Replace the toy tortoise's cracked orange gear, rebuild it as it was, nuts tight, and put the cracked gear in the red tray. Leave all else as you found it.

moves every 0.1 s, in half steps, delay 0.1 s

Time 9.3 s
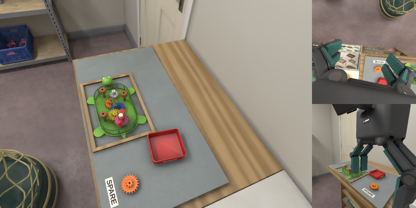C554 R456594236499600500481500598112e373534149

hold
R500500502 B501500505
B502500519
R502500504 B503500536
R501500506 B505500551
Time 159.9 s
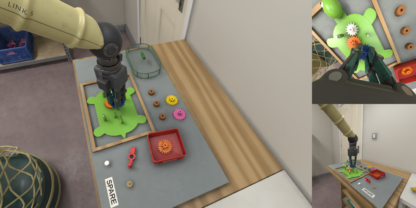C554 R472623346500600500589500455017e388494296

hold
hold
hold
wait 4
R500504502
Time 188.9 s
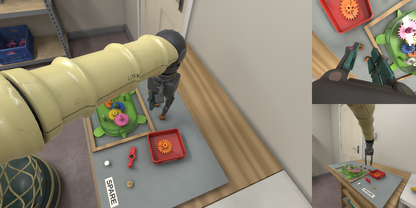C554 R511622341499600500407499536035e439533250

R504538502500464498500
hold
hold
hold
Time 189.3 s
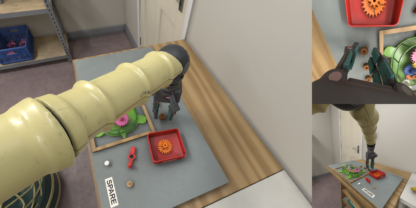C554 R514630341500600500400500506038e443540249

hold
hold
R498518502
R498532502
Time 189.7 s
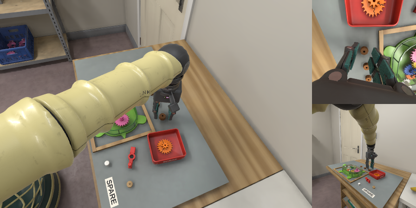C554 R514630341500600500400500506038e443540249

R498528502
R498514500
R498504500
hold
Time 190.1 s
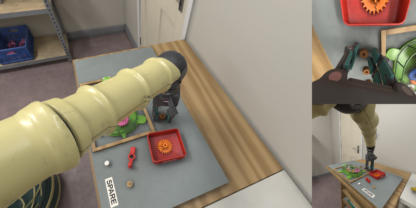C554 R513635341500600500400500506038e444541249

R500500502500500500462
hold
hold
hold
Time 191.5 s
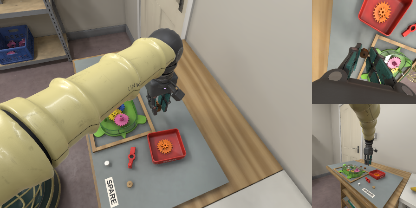C554 R506618340500600500413500450023e441537240

R427498491498402502500e499512450
R425500489500402502500e499514452
R425500491500402502500e498516454
R425498491500402500500e500518458
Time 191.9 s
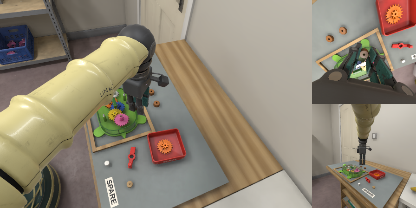C554 R490617337500600500470500405023e440539229

R425500491498402502500e500518462
R427502489498402502500e499518466
R427504491500404502500e501520468
R431506491500408502500e503520470
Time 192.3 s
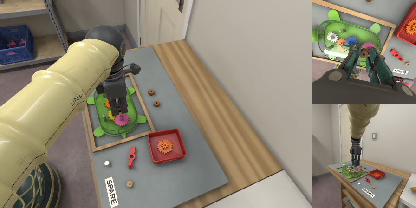C554 R474617335501600500543500410023e440543221

R448516493500422500500e506522480
R470526497500442500500e507522491
R488520501500468502500
hold
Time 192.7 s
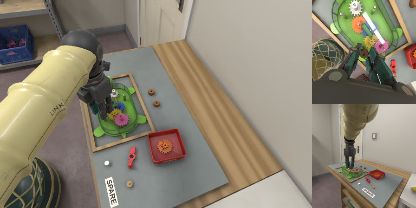C554 R462620334501600500586500449023e440547216

hold
R498500500
hold
hold
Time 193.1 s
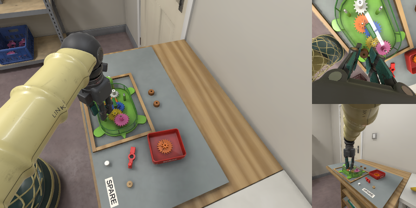C554 R462621334500600500588500453023e441548216

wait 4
R500502500
R498506500
R498508500
R500510500
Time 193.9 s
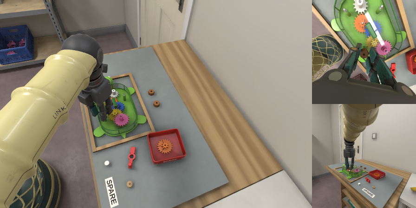C554 R462622333500600500588500452023e441548216

R500510502
R500510502
hold
hold
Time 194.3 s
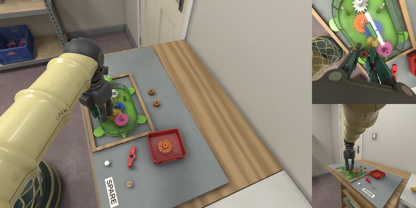C554 R462624333500600500588500452023e441549216

hold
R500500500500544500500
R500500500500586500500e491480505
R500500500500602500500
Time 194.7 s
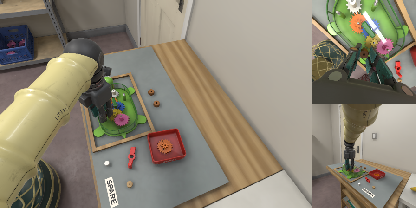C554 R462624333500600500575500434023e441547216

R500500500500604500500e489474507
R500500500500602500500
R500500500500602500500
R500500500500604500500e485470511
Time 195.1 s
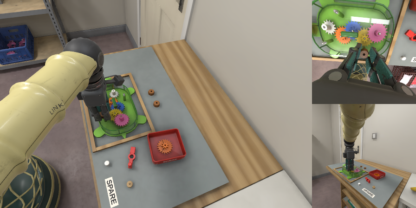C554 R462624333500600500507500400023e438542218

R500500500502604500500
R500500500502602500500
R500500500500602500500e483464514
R500500500500602500500
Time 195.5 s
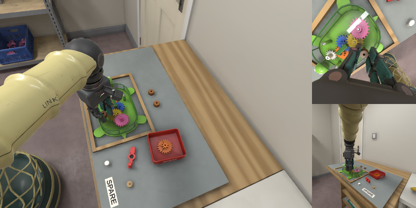C554 R462624333500600500435500424023e434534220

R500500500500602500500e480462518
R500500500500602500500
R500500500500604500500e476458524
R498500500500604500500
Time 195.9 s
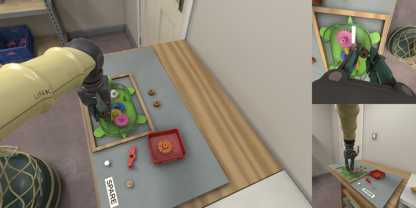C554 R462624333500600500402500482023e430526224

R498500500500602502500
R498500500500602502500e469454533
R498500500500602502500
R498500500500602502500e464454539
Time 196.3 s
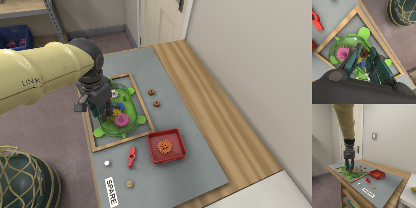C554 R462624333500600500423500564023e424516231

R498500500500604502500
R498500500500604500500e459454548
R498500500500602500500
R498498500500602502500
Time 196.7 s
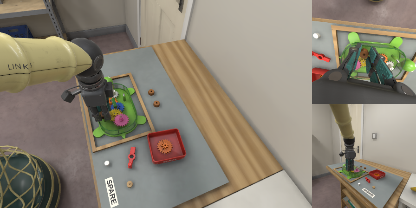C554 R462625333500600500491500600023e415506240

R498498500500602502500e452458562
R498498500500602500500
R498498500500602500500e449464569
R498498502500602500500
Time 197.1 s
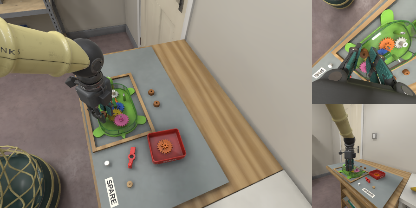C554 R462625333500600500564500577023e404496254

R500498502500602500500e449472573
R500498500500602500500
R500500500500602500500e448482577
R498498500500602500500
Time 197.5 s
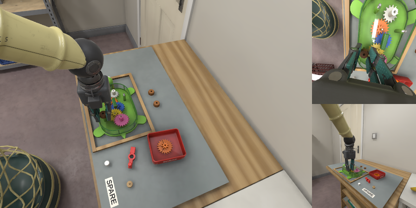C554 R462625333500600500599500510023e393490270

R500498500500602500500e450492582
R500500500500602500500
R500500500500596500500e456502576
R500498500498558502500
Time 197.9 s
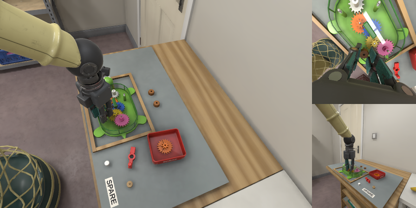C554 R462625333500600500584500445023e382488287

R500498500498520502500
hold
hold
R500498500500500500510
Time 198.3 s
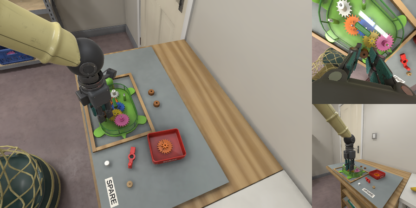C554 R462625333500600500566500425023e379489294

R500498500502500500509
hold
hold
R498500500498492500500
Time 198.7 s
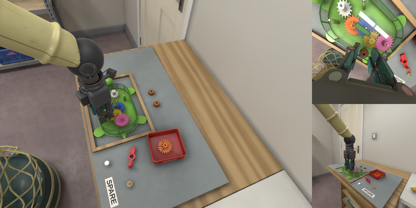C554 R462624333500600500566501425033e379489293

R498500500498456498500
R500500500500418498500
R500500500500400500500e550502416
R500500500500398500500
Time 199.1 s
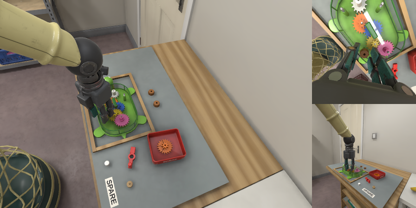C554 R462624333500600500591500458033e383488287

R500500500500398500500
R500500502500398500500e554516419
R500500502500398500500
R500500498500398500500e556526421
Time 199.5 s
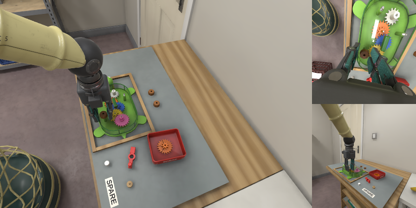C554 R462624333500600500594500535032e394490269

R500500500498398500500
R500500500498398500500e553536429
R500500502500398500500
R500500500500398500500e551544433
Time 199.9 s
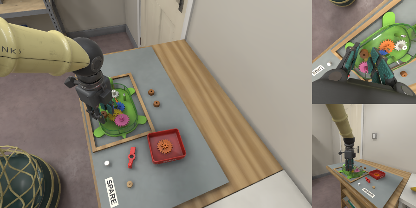C554 R462624333500600500542500591032e406497253

R498498500500398500500
R498500502500398500500e548548444
R500500502500398500500
R500502500500398500500e543550454
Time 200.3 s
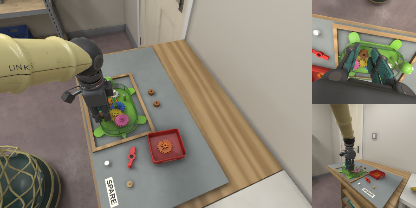C554 R462624333500600500466500594033e416506239

R500500500500398500500
R498500500500398500500e536550461
R498500502500398500500e536550465
R500500500498398500500
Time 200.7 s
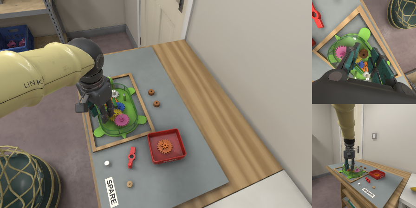C554 R462624333500600500410500543033e424517230

R500500500498398498500e529546473
R498500502500398498500
R500500500500398500500
R500500500500398500500e524542480
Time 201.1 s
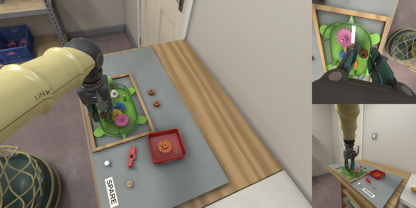C554 R462624333500600500405500467033e431527224

R500500502500398500500
R500502500500398500500e519540486
R498500500500398500500
R498500502500398500500e517536488
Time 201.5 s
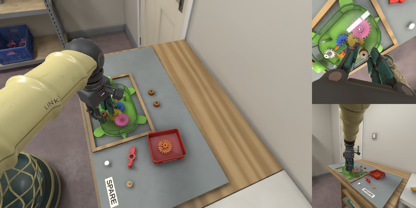C554 R462625333500600500455500410032e435536220

R498500502500398500500
R500500500500396498500e515532491
R500498500500396498500
R500500500498398500500e513530493
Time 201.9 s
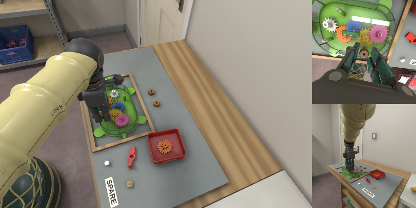C554 R462624333500600500532500405032e439543217

R500500502498398500500
R500500502500404500500e511526493
R498498500500440500500
R498500500500480500500
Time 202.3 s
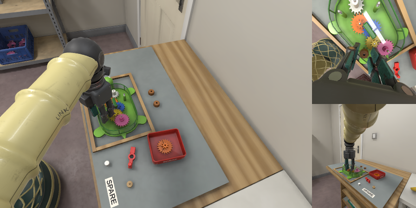C554 R462624333500600500586500449032e441549216

hold
hold
R500500500500500500468
hold
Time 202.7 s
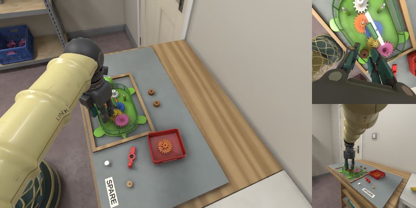C554 R462624333500600500588500453032e441549216

hold
hold
R500500500500508500500
R500500500500544500500
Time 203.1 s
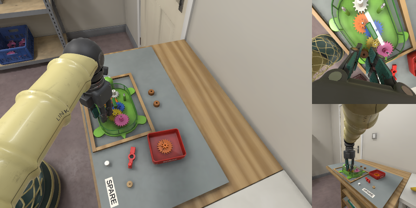C554 R462624333500600500588500452021e441549216

R498500500500582500500e494484503
R498500502500600500500
R500500500500602500500
R500500500500602500500e487472507
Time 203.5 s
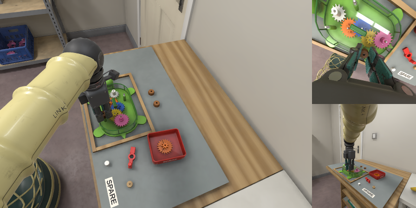C554 R462624333500600500544500410021e440546217

R500500500500602500500
R500500500502604500500e487472509
R500500500502604500500
R500500500500602500500
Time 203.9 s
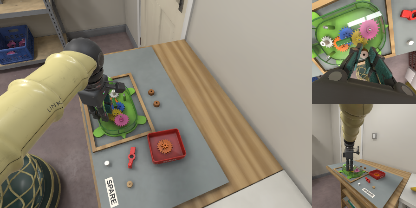C554 R462624333500600500468500405021e437539219

R500500500500602500500e483466514
R500500500500602500500
R500500500500602500500e480464516
R500500500500604500500
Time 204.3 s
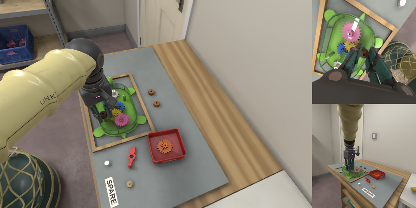C554 R462625333500600500411500454021e433531222

R500500500500604500500
R498500500500602500500e474458524
R498500500500602502500
R500500500500602502500e471456531
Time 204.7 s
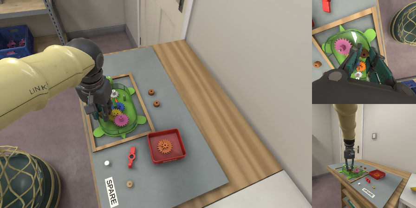C554 R462625333500600500405500530021e428522226

R500500500500602500500
R500500500500604500500e464452539
R500500500500604500500
R500500500500602500500e459452548
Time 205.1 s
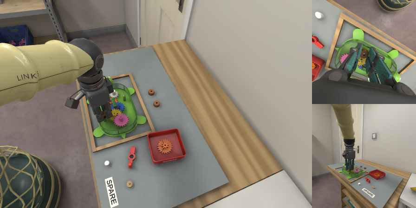C554 R462625333500600500454500589021e421512234

R500500500500602500500
R500500500500602500500e456454556
R500500500500602502500
R500500500500602500500e451460566
